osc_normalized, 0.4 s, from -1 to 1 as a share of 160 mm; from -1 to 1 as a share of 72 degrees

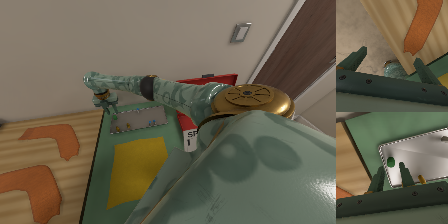R 629 -260 866, -2 1 -100, -70 -71 1, 34. L 455 261 948, 26 0 -97, 0 -100 0, 110. Base. Head -57 48. Camera 114 -66 1360, 36 -56 -74, -84 -54 0

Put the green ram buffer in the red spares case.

[0.016, 0.006, -0.002, 0.000, 0.000, 0.000, 0.38, 0.000, 0.000, 0.000, 0.000, 0.000, 0.000, -1.00, 0.000, 0.000, 0.000, 0.000, 0.000]
